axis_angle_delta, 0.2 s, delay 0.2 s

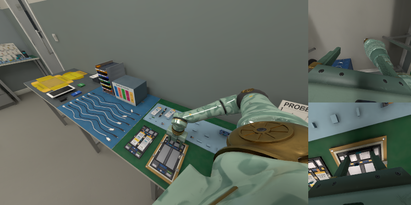R 290 -373 928, 1 0 -100, -94 -34 0, 62. L 296 400 1161, 0 -1 -100, 0 -100 1, 110. Base. Camera 91 -50 1530, 62 -49 -62, -62 -79 0

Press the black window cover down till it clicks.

right position: 0.0 -0.1 -0.5; rotation: 0.60 0.78 0.18 0.4
left position: 0.3 -0.2 0.0; rotation: 0.65 0.76 -0.09 0.2
base: 0.0 0.0 0.0
